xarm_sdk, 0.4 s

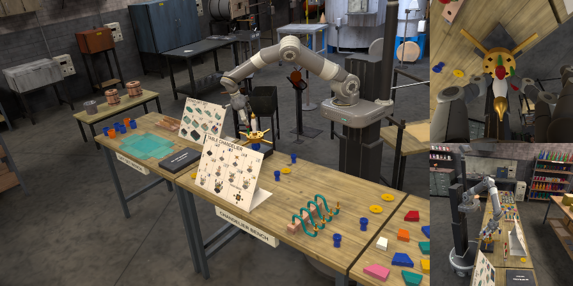R 462 -379 1110, -25 10 -96, -56 -83 6, 34, tips 0 -30 176, 30 112 166, 0 27 178, -30 113 166. Base. Camera 1508 1206 1958, -40 -79 -46, -85 51 -14
arm.set_servo_cartesian([462.5, -379.1, 1110.3, 176.6, 15.4, -35.2])
arm.set_gripper_position(191)
arm.move_thumb(0.0, -30.0, 175.6)
arm.move_index(30.3, 112.5, 166.2)
arm.move_middle(0.0, 27.5, 177.8)
arm.move_ring(-30.3, 112.5, 166.1)
base.move(0.0, 0.0, 0.0)

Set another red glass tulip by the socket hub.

arm.set_servo_cartesian([511.9, -392.7, 1110.9, 177.8, 12.4, -27.4])
arm.set_gripper_position(208)
arm.move_thumb(0.0, -31.6, 175.6)
arm.move_index(30.3, 123.8, 157.5)
arm.move_middle(0.0, 29.1, 177.8)
arm.move_ring(-30.3, 123.8, 157.5)
